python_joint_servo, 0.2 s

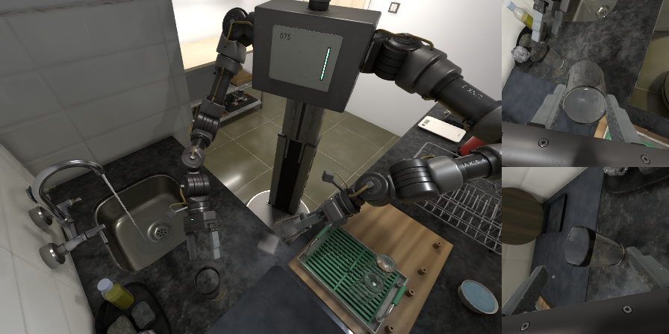R joints 30 8 -28 73 -30 -28 -104, 685 -37 977, 66 56 -51, 11 -73 -67, 105. L joints 79 57 -107 119 -23 -12 28, 501 187 1070, 36 -62 -69, -83 13 -55, 52. Torso joints 918. Base. Camera 876 198 1637, -63 -31 -72, -46 89 3
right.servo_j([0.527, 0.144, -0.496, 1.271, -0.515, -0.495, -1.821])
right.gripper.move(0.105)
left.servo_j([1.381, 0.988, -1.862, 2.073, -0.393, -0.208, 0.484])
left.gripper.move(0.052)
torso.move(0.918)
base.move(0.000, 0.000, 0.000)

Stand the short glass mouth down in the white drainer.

right.servo_j([0.549, 0.194, -0.715, 1.266, -0.285, -0.432, -2.219])
left.servo_j([1.583, 1.038, -1.926, 2.140, -0.746, -0.137, 0.690])
left.gripper.move(0.042)
torso.move(0.917)
